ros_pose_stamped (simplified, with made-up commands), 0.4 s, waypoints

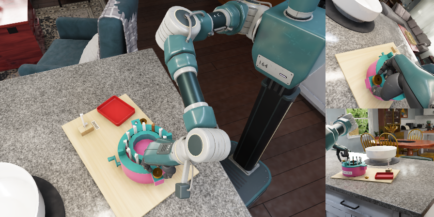R 607 30 108, -2 -6 -100, 50 -86 4, 19, tips 15 23 124, 15 71 125, 6 43 72, -10 39 64, -21 39 57. Base. Camera 785 281 721, -41 -52 -75, -78 62 -1
pose: {position: {x: 0.6074, y: 0.0305, z: 0.1085}, orientation: {x: 0.965, y: 0.259, z: -0.016, w: 0.027}}
gripper: {position: 0.0186}
thumb: {thumb_x: 0.0155, thumb_y: 0.0231, thumb_z: 0.1244}
index: {index_x: 0.0153, index_y: 0.0708, index_z: 0.1253}
middle: {middle_x: 0.0061, middle_y: 0.0427, middle_z: 0.0724}
ring: {ring_x: -0.0096, ring_y: 0.0393, ring_z: 0.0641}
little: {little_x: -0.0212, little_y: 0.0392, little_z: 0.0575}
base: {forward: 0.0000, left: 0.0000, turn_left: 0.000}

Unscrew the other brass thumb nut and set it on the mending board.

pose: {position: {x: 0.6065, y: 0.0306, z: 0.1079}, orientation: {x: 0.975, y: 0.221, z: -0.015, w: 0.029}}
gripper: {position: 0.0193}
thumb: {thumb_x: 0.0156, thumb_y: 0.0229, thumb_z: 0.1244}
index: {index_x: 0.0153, index_y: 0.0707, index_z: 0.1253}
middle: {middle_x: 0.0061, middle_y: 0.0437, middle_z: 0.0744}
ring: {ring_x: -0.0097, ring_y: 0.0396, ring_z: 0.0650}
little: {little_x: -0.0216, little_y: 0.0390, little_z: 0.0588}
